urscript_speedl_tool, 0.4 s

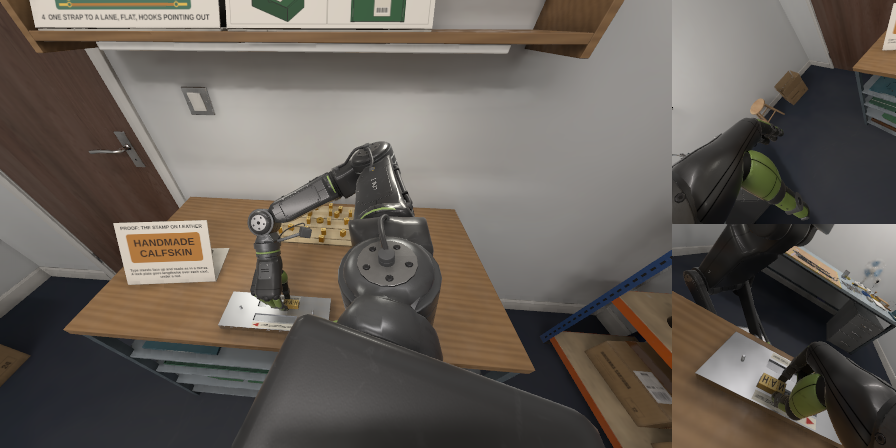R -134 556 301, 18 98 -3, -9 -2 -100, 6, tips 15 32 124, 15 60 126, 7 45 62, -10 43 56, -22 42 51. L -429 213 -301, 0 100 0, 94 0 -34, 96, tips 15 12 123, 21 -106 124, 4 -106 125, -13 -107 122, -28 -104 102. Base. Head -70 42. Camera 598, 0 67 74, 100 0 0

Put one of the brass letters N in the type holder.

speedl(in_tool([0.000, 0.000, -0.004, 0.00, 0.00, 0.00]), a=5) # right
rq_move(231) # right
set_thumb([-0.005, -0.036, 0.008]) # right
set_index([-0.007, 0.038, 0.009]) # right
set_middle([0.000, 0.000, 0.000]) # right
set_ring([0.000, 0.000, 0.000]) # right
set_little([0.000, 0.000, 0.000]) # right
speedl(in_tool([0.000, 0.000, 0.000, 0.00, 0.00, 0.00]), a=5) # left
rq_move(0) # left
set_thumb([0.000, 0.000, 0.000]) # left
set_index([0.000, 0.000, 0.000]) # left
set_middle([0.000, 0.000, 0.000]) # left
set_ring([0.000, 0.000, 0.000]) # left
set_little([0.000, 0.000, 0.000]) # left
set_base([0.000, 0.000, 0.000])
set_head([0.00, 0.00])
